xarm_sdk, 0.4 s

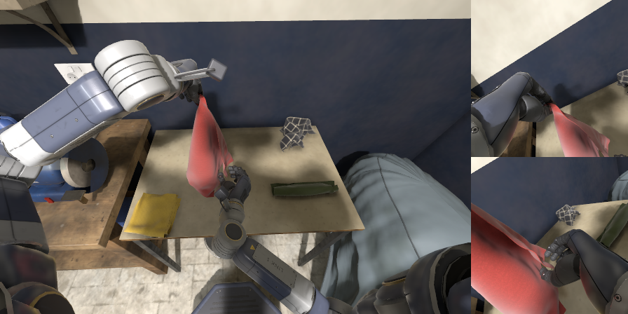R 474 6 989, 81 47 -35, 50 -87 0, 23, tips 15 28 124, 21 66 125, 4 66 125, -12 64 122, -27 68 109. L 534 64 1238, 37 -18 -91, -93 0 -37, 0, tips 8 -43 123, 18 -49 125, 4 -53 126, -13 -47 121, -28 -49 109. Base. Head -3 50. Camera 110 -4 1504, 64 -4 -77, -5 -100 0
right.set_servo_cartesian([474.2, 5.9, 989.0, 179.8, -69.8, 30.1])
right.set_gripper_position(202)
right.move_thumb(15.4, 28.5, 124.3)
right.move_index(20.9, 66.0, 125.2)
right.move_middle(3.7, 66.5, 124.9)
right.move_ring(-12.2, 64.4, 121.6)
right.move_little(-27.4, 67.6, 109.4)
left.set_servo_cartesian([534.2, 64.0, 1237.6, -157.7, -9.4, -93.6])
left.set_gripper_position(0)
left.move_thumb(7.7, -43.3, 123.4)
left.move_index(17.8, -49.5, 125.1)
left.move_middle(4.2, -52.8, 126.5)
left.move_ring(-12.7, -46.8, 121.5)
left.move_little(-27.8, -48.8, 109.1)
base.move(0.0, 0.0, 0.0)
head.move(-3.1, 49.9)

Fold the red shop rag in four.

right.set_servo_cartesian([472.6, 7.4, 988.8, 179.8, -69.8, 30.0])
right.set_gripper_position(103)
right.move_thumb(15.5, 33.5, 124.3)
right.move_index(20.9, 58.7, 125.2)
right.move_middle(3.7, 60.2, 124.9)
right.move_ring(-12.2, 56.5, 121.6)
right.move_little(-27.5, 58.8, 109.4)
left.set_servo_cartesian([534.1, 64.1, 1237.7, -157.8, -9.4, -93.6])
left.move_thumb(17.9, -64.5, 114.5)
left.move_index(19.1, -35.8, 120.2)
left.move_middle(4.6, -44.8, 122.7)
left.move_ring(-12.7, -47.4, 121.5)
left.move_little(-27.7, -49.0, 109.1)
base.move(-0.1, 0.2, 0.0)
